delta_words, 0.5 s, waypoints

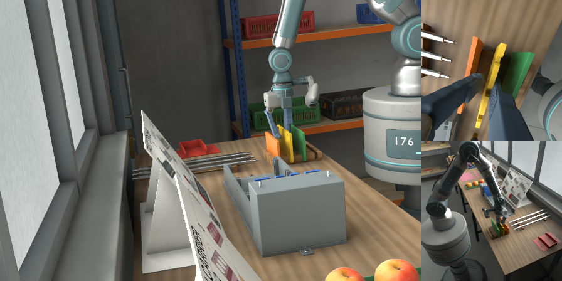R 201 421 1635, -1 100 1, 99 1 13, 18. Base. Camera 1343, -3 24 97, 99 11 0

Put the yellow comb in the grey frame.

R right 0 tipaway 0 close 15 B500500500
